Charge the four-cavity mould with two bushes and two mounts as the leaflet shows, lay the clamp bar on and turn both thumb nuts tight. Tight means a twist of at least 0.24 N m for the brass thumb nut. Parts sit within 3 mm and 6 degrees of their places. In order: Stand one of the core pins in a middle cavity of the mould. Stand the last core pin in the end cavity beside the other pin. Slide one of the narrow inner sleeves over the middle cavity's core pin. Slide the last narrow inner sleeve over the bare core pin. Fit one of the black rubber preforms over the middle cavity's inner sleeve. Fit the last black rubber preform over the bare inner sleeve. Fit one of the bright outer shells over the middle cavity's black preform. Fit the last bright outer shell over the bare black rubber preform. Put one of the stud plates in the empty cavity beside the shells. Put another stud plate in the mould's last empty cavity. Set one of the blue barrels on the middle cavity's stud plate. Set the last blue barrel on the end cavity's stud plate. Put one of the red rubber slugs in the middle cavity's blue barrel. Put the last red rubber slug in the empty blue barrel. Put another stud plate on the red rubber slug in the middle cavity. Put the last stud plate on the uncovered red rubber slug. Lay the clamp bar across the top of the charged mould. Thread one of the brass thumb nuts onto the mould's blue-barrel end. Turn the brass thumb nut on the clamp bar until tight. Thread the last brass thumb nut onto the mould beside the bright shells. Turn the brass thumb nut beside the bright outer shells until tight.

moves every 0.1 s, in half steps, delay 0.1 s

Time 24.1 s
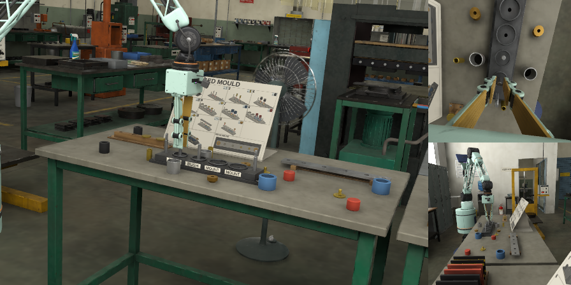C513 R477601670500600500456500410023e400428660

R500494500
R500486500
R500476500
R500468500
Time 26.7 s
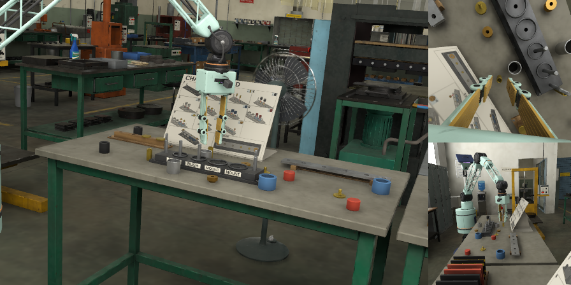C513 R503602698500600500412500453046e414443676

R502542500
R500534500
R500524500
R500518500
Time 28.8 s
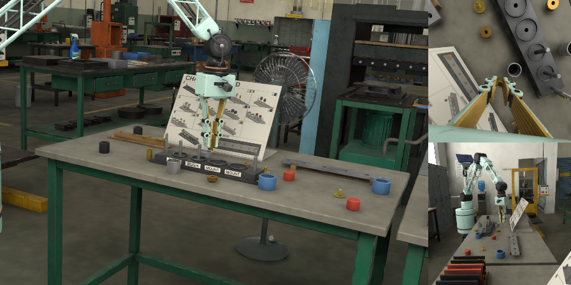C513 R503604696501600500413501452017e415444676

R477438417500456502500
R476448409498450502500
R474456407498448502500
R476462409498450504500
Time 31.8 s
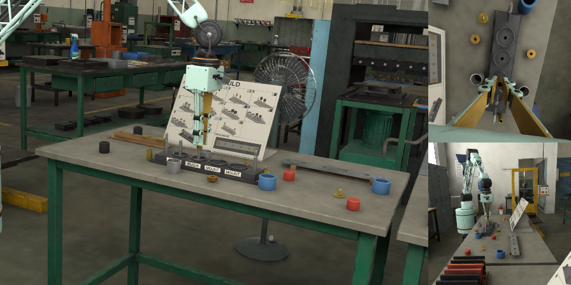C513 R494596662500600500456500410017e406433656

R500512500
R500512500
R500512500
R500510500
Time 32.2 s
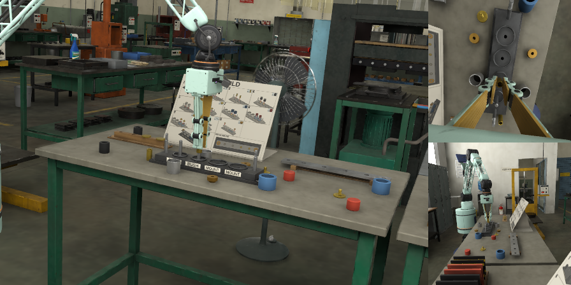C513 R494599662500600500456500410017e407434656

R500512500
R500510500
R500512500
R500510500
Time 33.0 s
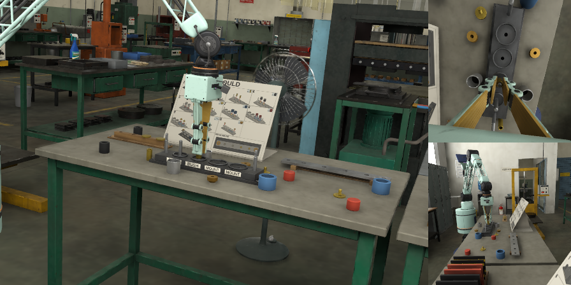C513 R494604662500600500456500410017e409436656

hold
hold
R500502500500500500515
R500502500500500500512
hold
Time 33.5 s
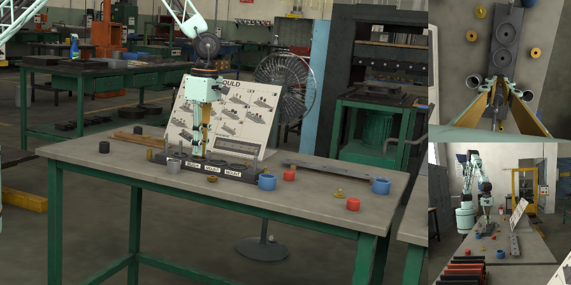C513 R494605662500600500456500410018e410436656

hold
R500494500
R500484500
R500474500
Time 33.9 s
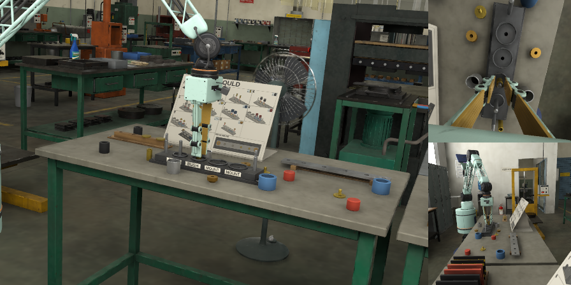C513 R494604662500600500456500410029e410436656

R500468500
R492460503
R475450509
R448448516500500502505
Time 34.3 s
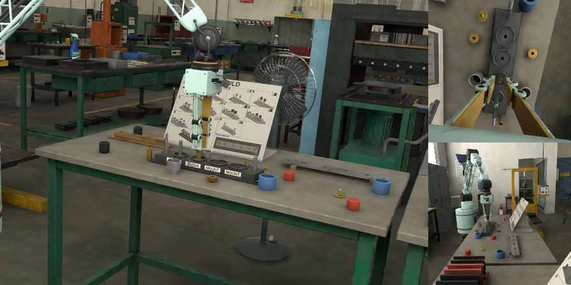C513 R493598662501600500456500410029e406433656

R423454522
R409466526500500502509
R402472530
R400484531502500502505
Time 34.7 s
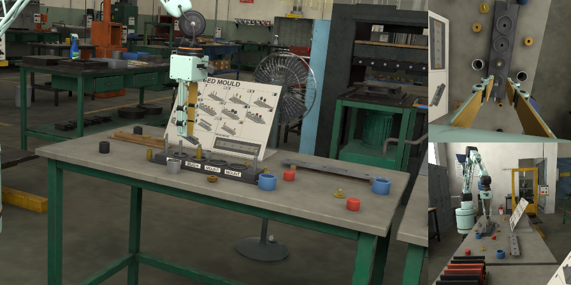C513 R478588667501600500456500410038e392422658

R400496529
R411518526
R427542522
R448560514
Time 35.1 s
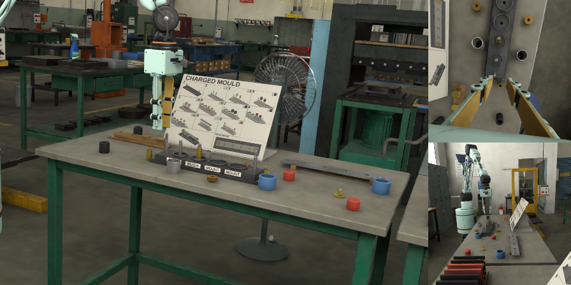C513 R458587673502600500456501410043e379414660

R471564509
R487554505
R496540500
R498520498
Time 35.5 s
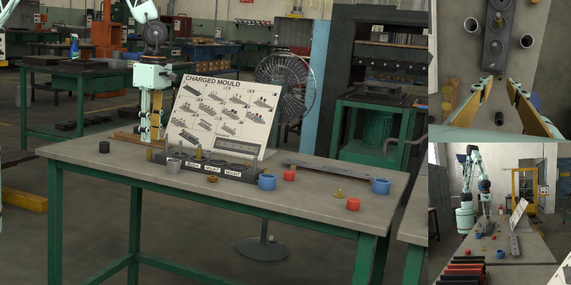C513 R451600675501600500456500410043e384418663

R500508500
hold
hold
hold
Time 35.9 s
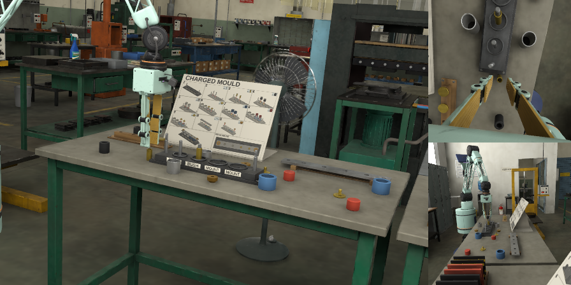C513 R450602675500600500456500410043e386419663

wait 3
R500514498
R502530498
R502536498
R500530500
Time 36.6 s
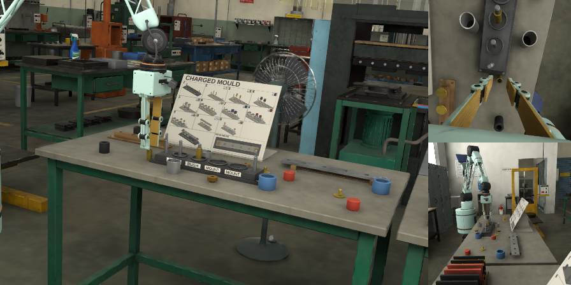C513 R451606675500600500456500410043e389421664

R498520500
R500514500
hold
R500502500
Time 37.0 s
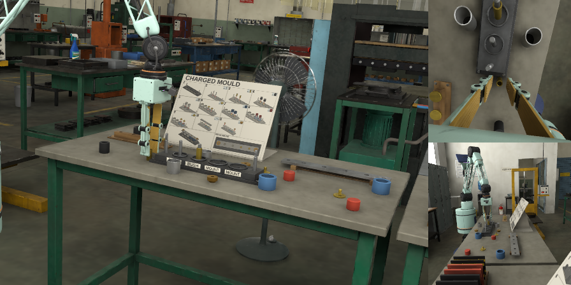C513 R451610675500600500456500410043e393423664

hold
R500500500500500500466
hold
hold
hold
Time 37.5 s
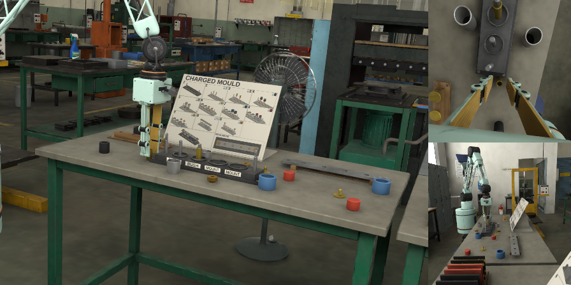C513 R451611675500600500456500410041e393424664

hold
hold
hold
hold
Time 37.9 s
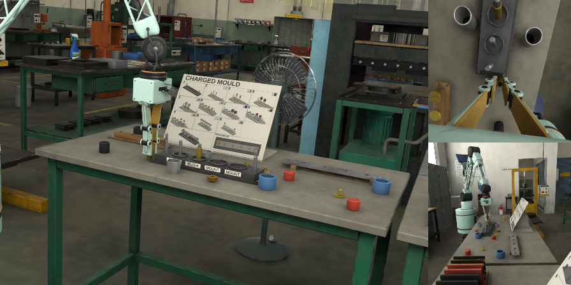C513 R451611675500600500456500410017e393424664

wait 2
R500492500
R500482500
R500466500
R502450500
R506430499
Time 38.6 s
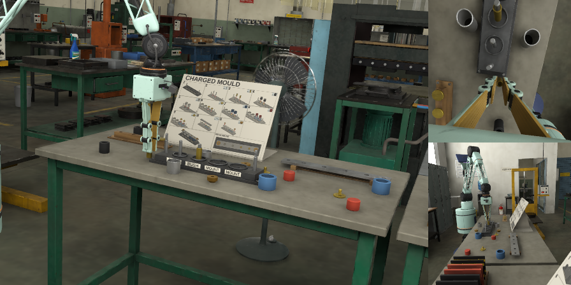C513 R451607675500600500456501410017e390421664

R512416497
R525410497
R539416494
R560436488
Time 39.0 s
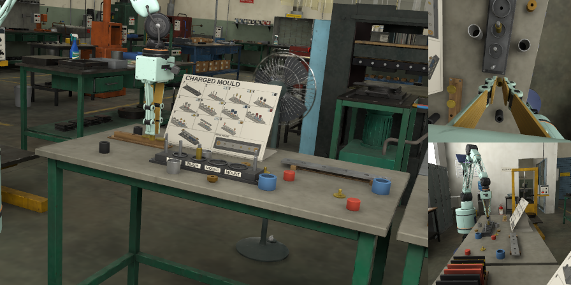C513 R453590674501600501456501410017e379414661

R574458486
R584486485
R582506485
R564526487
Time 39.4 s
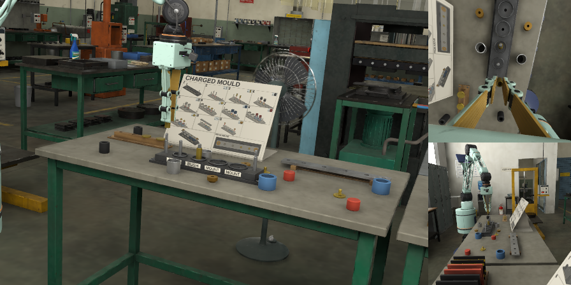C513 R468580672499600501456500410017e382416659

R541536492
R521534496
R508524499
R500512498
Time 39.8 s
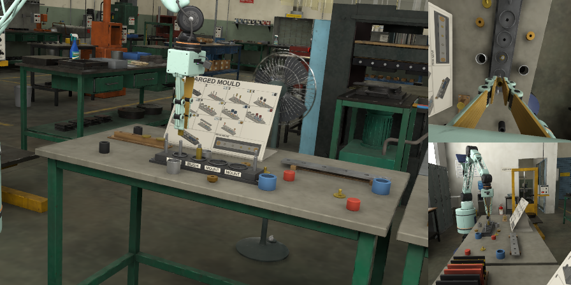C513 R477586670499600501456500410017e391422659

hold
R500500500
hold
hold
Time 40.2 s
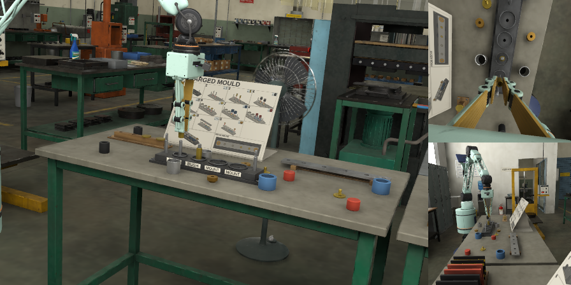C513 R477587670500600500456501410017e391422659

hold
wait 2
R498504500
R500508500
R500510500
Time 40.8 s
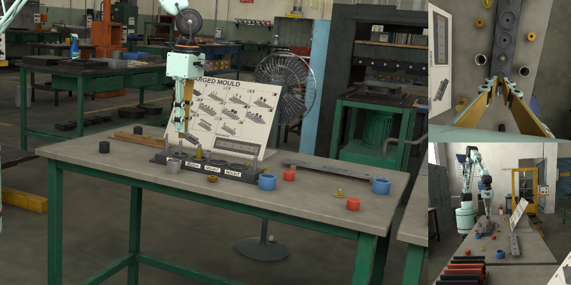C513 R477588670500600500456500410017e392422659

R500510500
R500510500
R500510500
R500510500
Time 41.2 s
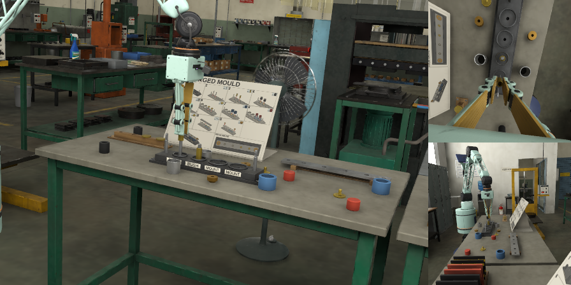C513 R477590670500600500456500410017e393423659

R500510500
R500510500
R500510500
R500512500
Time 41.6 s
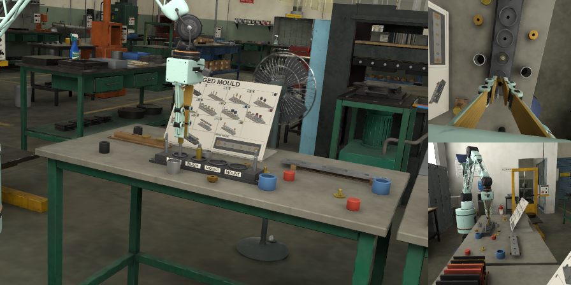C513 R477592670500600500456500410017e394424659

R500512500
R500510500
R500508500
R500510500
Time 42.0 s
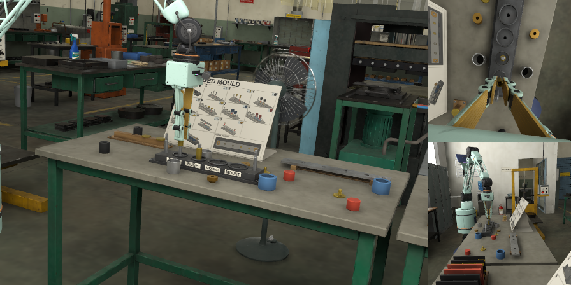C513 R477595670500600500456500410017e396425660

R500510500
R500510500
R500510500
R500512500
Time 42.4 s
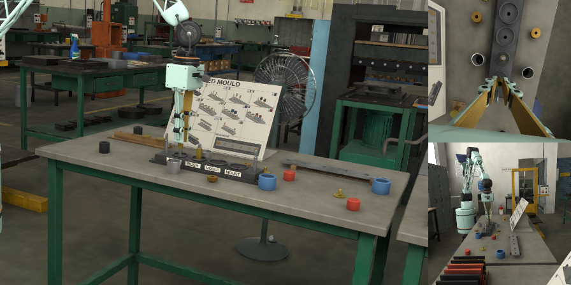C513 R477597670500600500456500410017e397426660

R500512500
R500510500
R500510500
R500510500
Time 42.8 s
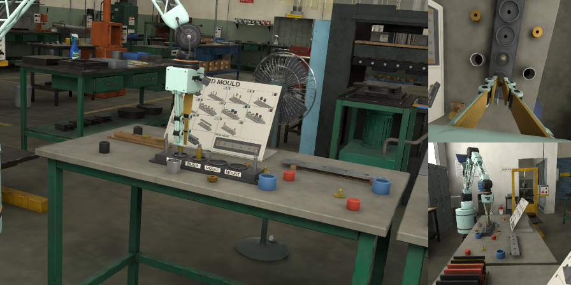C513 R477599670500600500456500410017e399427660

R500512500
R500510500
R500510500
R498510500
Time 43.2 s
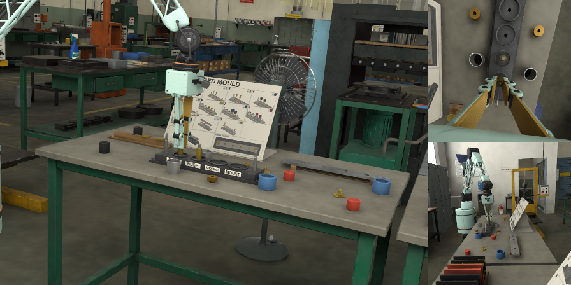C513 R478602670500600500456500410017e400428660

R500508500
hold
hold
R500502500500500500515
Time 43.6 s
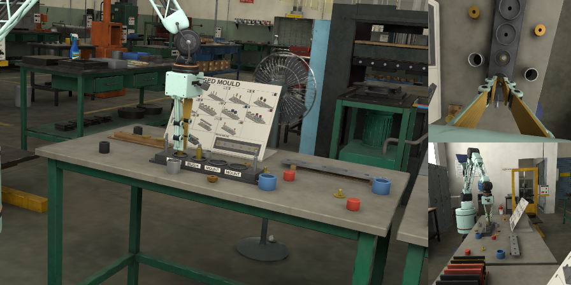C513 R477603670500600500456500410017e401429660

R500502500500500500512
hold
R500500500
hold
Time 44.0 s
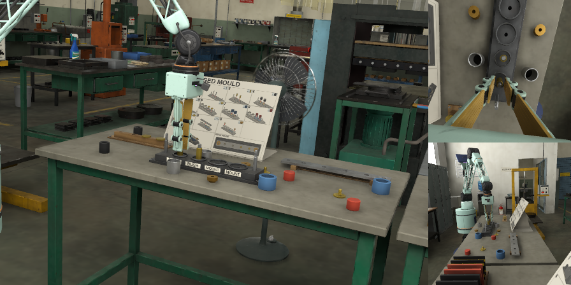C513 R477603670500600500456500410033e401429660

R500490500
R500480500
R498470500
R498464500
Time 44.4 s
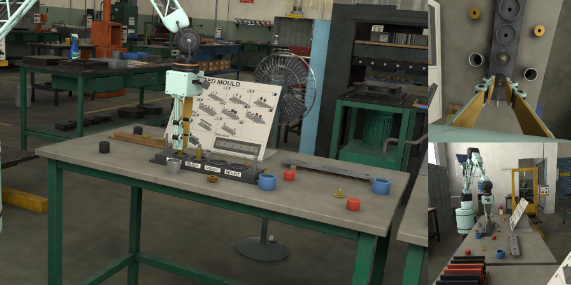C513 R477601670500600500456500410030e400428660

R490452503
R477444506500500500504
R450450515
R425466522500500502511
